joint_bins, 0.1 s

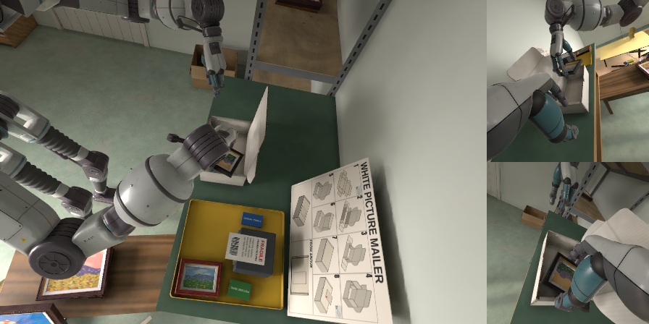R joints 67 21 -34 98 64 -89 -26, 720 -11 974, 0 1 -100, 30 95 1, 89, tips 21 5 154, 30 114 155, 6 114 154. L joints 54 53 -21 113 83 -77 -24, 646 256 1007, 4 -8 -100, -49 87 -9, 33, tips 22 -21 153, 22 -94 154, 8 -54 92. Torso joints 480. Base. Camera 776 -448 1692, 3 51 -86, 98 14 12

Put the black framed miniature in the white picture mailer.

132 123 125 121 133 127 115 160 128 128 128 128 128 128 128 128 128 128 128 128 128 128 128 128 70 128 128 128 128 128 128 128 128 128 128 128 128 128
